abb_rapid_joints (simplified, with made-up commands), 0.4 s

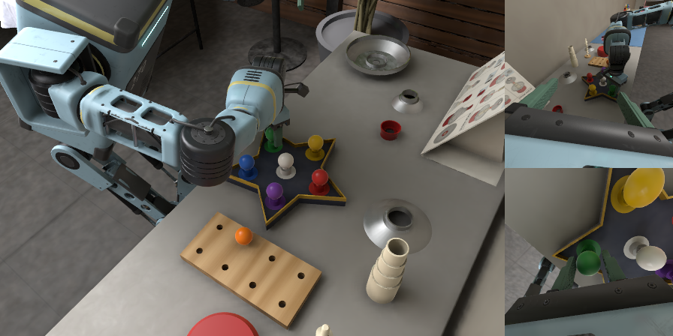R joints 110 20 -96 105 -100 83 -133, 443 -39 63, 1 0 -100, 62 -78 0, 48. L joints 79 41 -19 94 114 -83 116, 541 197 329, 8 -93 -35, -95 4 -32, 110. Torso joints 391. Base. Camera 603 -795 838, -19 62 -76, 98 20 -8
T_ROB_R: MoveAbsJ [110.0,20.5,-96.4,104.5,-100.1,82.9,-133.2], v10, fine, tool0;
T_ROB_R: g_MoveTo 48.0;
T_ROB_L: MoveAbsJ [78.9,41.3,-19.5,94.3,113.6,-83.1,116.1], v10, fine, tool0;
T_ROB_L: g_MoveTo 110.0;
Set_torso [391.2];
Set_base [0.0,0.0,0.0];

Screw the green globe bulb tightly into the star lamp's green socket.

T_ROB_R: MoveAbsJ [109.9,20.5,-96.2,104.5,-100.1,83.0,-127.7], v10, fine, tool0;
T_ROB_R: g_MoveTo 30.4;
T_ROB_L: MoveAbsJ [78.9,41.2,-19.5,94.2,113.6,-83.1,116.1], v10, fine, tool0;
